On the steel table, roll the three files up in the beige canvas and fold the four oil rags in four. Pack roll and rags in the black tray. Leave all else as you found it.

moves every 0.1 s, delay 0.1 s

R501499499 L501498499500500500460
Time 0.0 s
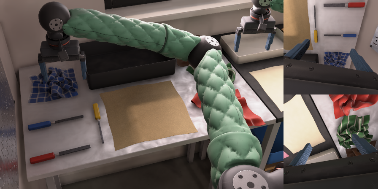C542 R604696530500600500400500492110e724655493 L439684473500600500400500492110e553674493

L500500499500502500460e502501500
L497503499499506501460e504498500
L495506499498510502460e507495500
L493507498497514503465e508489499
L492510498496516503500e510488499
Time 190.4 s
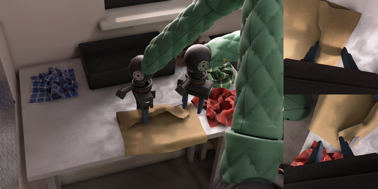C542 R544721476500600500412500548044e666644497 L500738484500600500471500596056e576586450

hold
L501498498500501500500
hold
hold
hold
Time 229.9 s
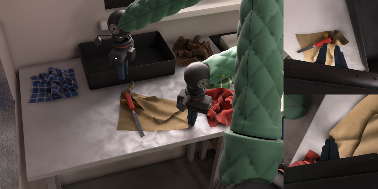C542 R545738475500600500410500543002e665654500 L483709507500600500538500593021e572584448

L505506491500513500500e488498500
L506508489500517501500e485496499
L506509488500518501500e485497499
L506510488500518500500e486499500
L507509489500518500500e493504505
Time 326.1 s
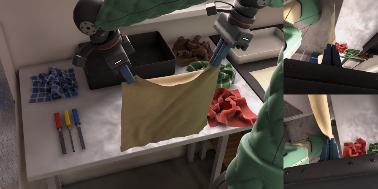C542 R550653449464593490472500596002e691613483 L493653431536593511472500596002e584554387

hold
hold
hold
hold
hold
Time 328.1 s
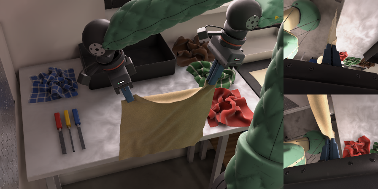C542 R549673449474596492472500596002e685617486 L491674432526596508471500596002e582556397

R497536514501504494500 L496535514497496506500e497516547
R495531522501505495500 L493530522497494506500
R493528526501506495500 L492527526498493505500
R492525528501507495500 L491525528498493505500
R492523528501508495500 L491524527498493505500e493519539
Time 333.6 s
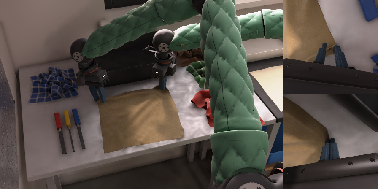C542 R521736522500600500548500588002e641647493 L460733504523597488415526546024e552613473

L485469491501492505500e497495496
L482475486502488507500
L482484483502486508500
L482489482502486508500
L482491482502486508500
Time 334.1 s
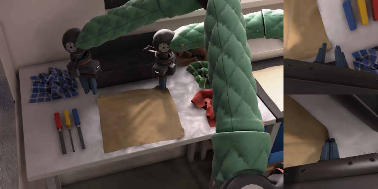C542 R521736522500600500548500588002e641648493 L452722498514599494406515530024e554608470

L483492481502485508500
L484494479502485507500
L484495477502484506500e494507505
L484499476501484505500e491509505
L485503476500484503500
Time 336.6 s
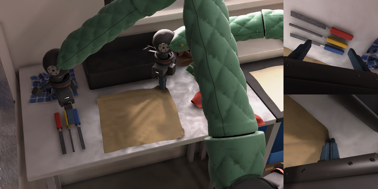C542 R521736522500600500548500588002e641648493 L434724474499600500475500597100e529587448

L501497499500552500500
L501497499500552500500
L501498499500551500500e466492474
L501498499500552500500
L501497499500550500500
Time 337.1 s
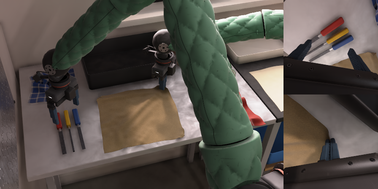C542 R521736522500600500548500588002e641647493 L434724474500600500566500575100e514578430

L502498499500541500500
L502498500501529500500
L501498500501515500500
L501498499500505500500
hold
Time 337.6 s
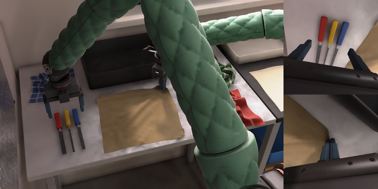C542 R521736522500600500548500588002e641648493 L434724474500600500596500528100e506576421

hold
L501502499
L501506499
L501511499
L501514499
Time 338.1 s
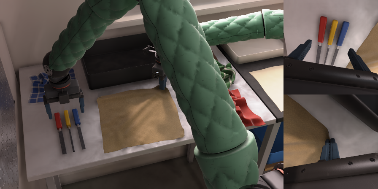C542 R521736522500600500548500588002e641648493 L434726474500600500596500528100e505578423

L501516499
L501516499
L501514499
L501512499
L501508499
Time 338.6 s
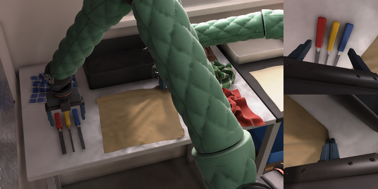C542 R521736522500600500548500588002e641648493 L434735474500600500596500528100e501582426

L501505499
hold
L501499499
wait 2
L501498499500500500494
Le493508505
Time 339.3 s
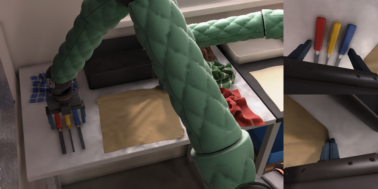C542 R521736522500600500548500588002e641648493 L434738474500600500596500528100e500583427

hold
L501498499500500500494
hold
L501498499500500500494
hold
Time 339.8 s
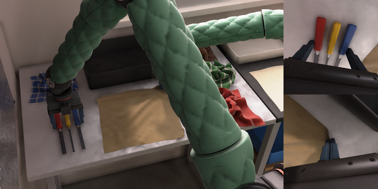C542 R521736522500600500548500588002e641648493 L434738474500600500596500528082e499583426

L501498499500500500494
hold
L501498499500500501494
hold
L501498499500500500494
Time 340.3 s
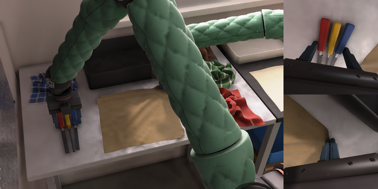C542 R521736522500600500548500588002e641648493 L434738474500600500596500528070e500583427

hold
L501498499501500500494
hold
L501498499500500500494
hold
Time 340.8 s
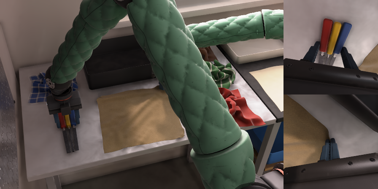C542 R521736522500600500548500588002e641648493 L434738474500600500596500528055e499583426

L501498499500500500494
hold
L501498499500500500494
hold
hold
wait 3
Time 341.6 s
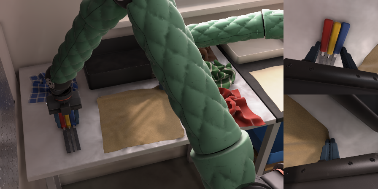C542 R521736522500600500548500588002e641648493 L434738474500600500596500528054e499583426

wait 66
L502490499500499500500
L504481500500497500500
L508474501500494501500
L512472503500490501500
L515480504500487500500
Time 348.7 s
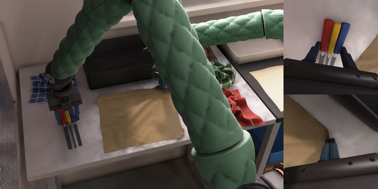C542 R521736522500600500548500588002e641647493 L436731475500600500594500535055e507578425

L517489505500485500500
L518496506500484500500
L518498506500485500500
L519498505500485500500
L519498505500484500500
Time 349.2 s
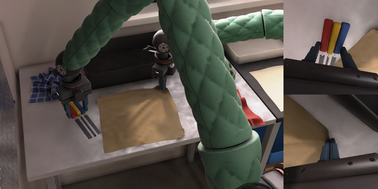C542 R521736522500600500548500588002e641648493 L445727478500600500581500559055e519577432

L520497506500484500500
L519497506500484500500
L519498505500484500500
L519498505500485500500
L519498506500485500500
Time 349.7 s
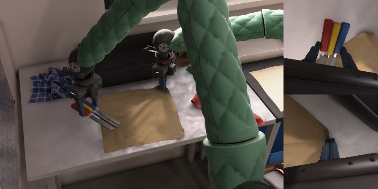C542 R521736522500600500548500588002e641648493 L454727481500600500560501580055e532578439

L519498506500484500500
L519498505500484500500
L519498505500485500500
L518497505500485500500e517510515
L518497506501484500500e519511516
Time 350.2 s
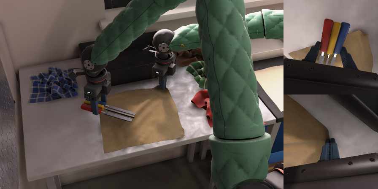C542 R521736522500600500548500588002e641648493 L464727485500600499534501594055e545580444

L519498506501484500500e528516522
L520499506500485500500e535522528
L521500506500485500500
L520500506500485500500
L521500505500484500500
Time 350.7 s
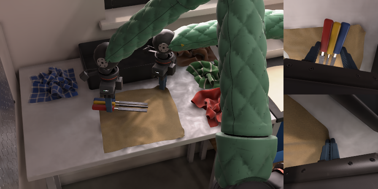C542 R521736522500600500548500588002e641648493 L474728489500600500505500600055e561586451

L521501506500484500500
L523504507500484500500
L524507507500485500500
L520511505500489500500
L513515503500493500500
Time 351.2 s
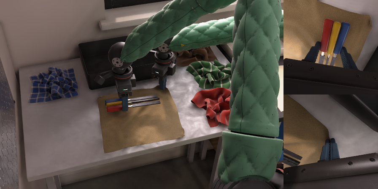C542 R521736522500600500548500588002e640648493 L486731493500600500477500597054e575592456

L507516501500496500500
L503512500
L501505499
hold
hold
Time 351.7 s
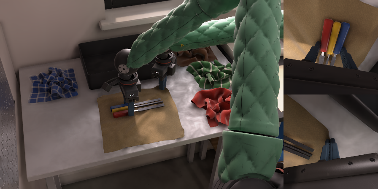C542 R521736522500600500548500588002e640648493 L488738493500600500472500596054e575595459

hold
hold
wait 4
L501498499500500500510
hold
hold
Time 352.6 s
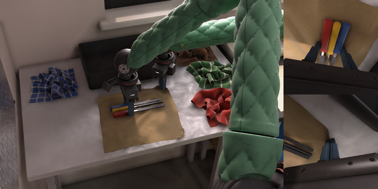C542 R521736522500600500548500588002e640648493 L488738493500600500472500596054e575595459

hold
hold
hold
L501490499500499501500
L500480499500498501500e504500499
L498471500500496500500e505498497
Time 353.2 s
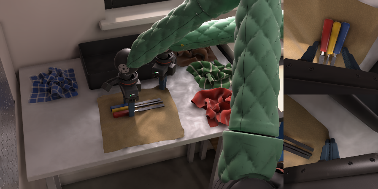C542 R521736522500600500548500588002e640648493 L488735493499600499471500596064e576593457

L495468501500493500500
L489475504500490500500
L485485507500486500500
L482494509500484500500
L482497509500484500500
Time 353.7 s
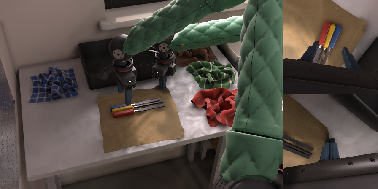C542 R521736522500600500548500588002e640648493 L482724496500600499454500589064e578595458

L482497509500485500500
L482496508501485500500e486517517
L483497508501484500500e486518517
L482497509500484501500e486520517
L482498509500484501500
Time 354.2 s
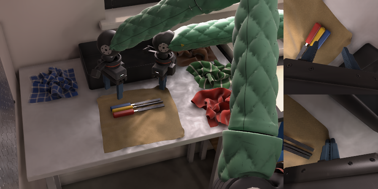C542 R521736522500600500548500588002e640648493 L472723501500600500430500572064e574601464

L482497509500484500500
L484498508500486500500
L487498506500489501500
L490497504501491501500
L494497502501493500500
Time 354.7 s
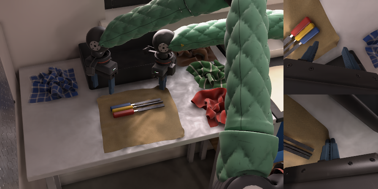C542 R521736522500600500548500588002e641648493 L463723506500600499414500552064e570607469

L497497501
hold
hold
hold
L501502500500501500494
L500506502
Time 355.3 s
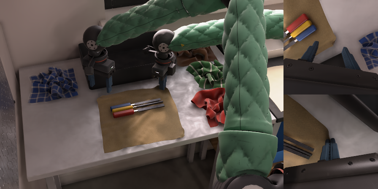C542 R521736522500600500548500588002e641648493 L462723507500600500412500548064e568608470

L500510503500502500500
L500513504
L500514504500502501500e489514510
L500514503500503501494e489513509
L501512502e490514510
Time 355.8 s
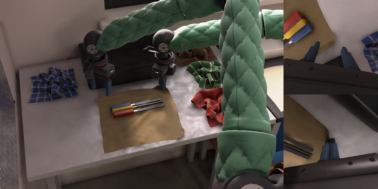C542 R521736522500600500548500588002e641647493 L461730509500600500414500551052e565611472

L501510500500501500494e492515510
L501507499
L501505499501500500494
hold
L501499499500500500494
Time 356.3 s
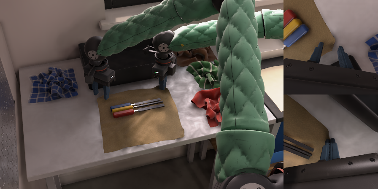C542 R521736522500600500548500588002e641647493 L461735510500600500415500552040e564613474

hold
L501498499500500500496
hold
hold
L501499499
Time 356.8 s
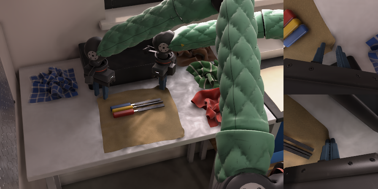C542 R521736522500600500548500588002e641647493 L461735510500600500415500553030e564613474

L501501499
L501502499
L501502499
L501502499
L501502499
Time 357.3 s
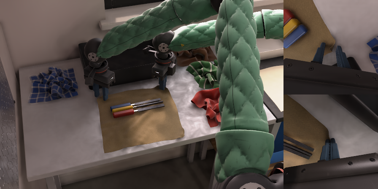C542 R521736522500600500548500588002e641647493 L461737510500600500415500553030e564614474

L501501499
hold
hold
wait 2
L501498499500500500493
hold
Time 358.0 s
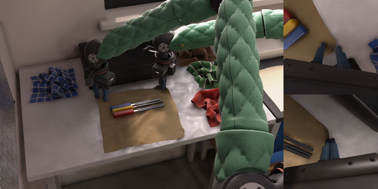C542 R521736522500600500548500588002e641647493 L461738510500600500415500553027e563614474

L501498499500500500493
L501498499500500500493
L501498499500500500493
L501498499500500500493
L501498499500500500495
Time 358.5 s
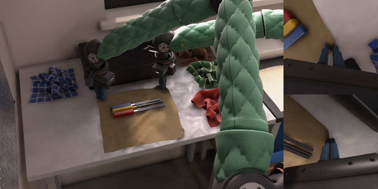C542 R521736522500600500548500588002e641647493 L461738510500600500415500553008e563615475

L501498499500500500497
hold
L501498499500500501497
hold
hold
